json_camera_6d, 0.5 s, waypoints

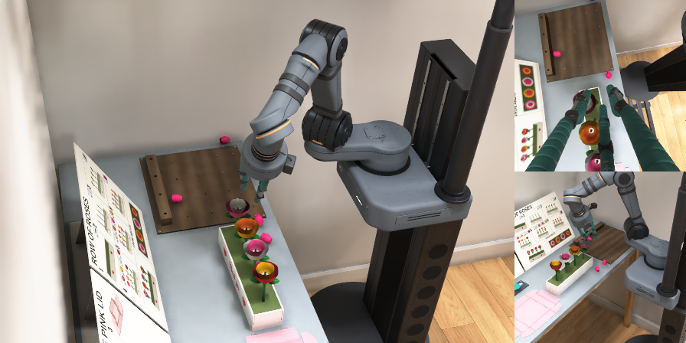R -6 40 1745, -12 45 88, 70 -60 40, 38. Base. Camera 1332, 5 -77 -63
{"arm": {"position": [-0.006, 0.040, 1.745], "rotation": [-0.706, -0.665, 0.242, 0.698, -0.596, 0.398], "gripper": 0.038}, "base": [0.000, 0.000, 0.000]}

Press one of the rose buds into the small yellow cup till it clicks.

{"arm": {"position": [0.016, 0.038, 1.753], "rotation": [-0.936, -0.186, -0.299, 0.069, -0.929, 0.364], "gripper": 0.038}, "base": [0.000, 0.000, 0.000]}
